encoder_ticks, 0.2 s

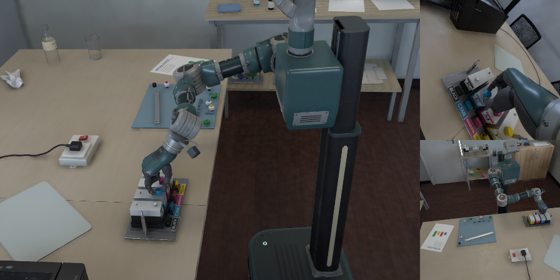R joints 75 3 -85 97 39 -83 70, 496 207 850, 3 0 -100, 93 37 2, 7, tips 15 33 124, 15 65 125, 6 45 62, -10 42 56, -22 41 51. Torso joints 603. Base. Camera 335 1285 1768, 0 -82 -57, -100 3 -5
2900,2084,1081,3148,2492,1102,2847,7,15,33,124,15,65,125,6,45,62,-10,42,56,-22,41,51,603,0,0,2048

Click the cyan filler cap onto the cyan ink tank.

2900,2084,1081,3148,2492,1102,2848,10,15,29,124,15,66,125,6,45,65,-10,42,58,-22,41,53,603,0,0,2048
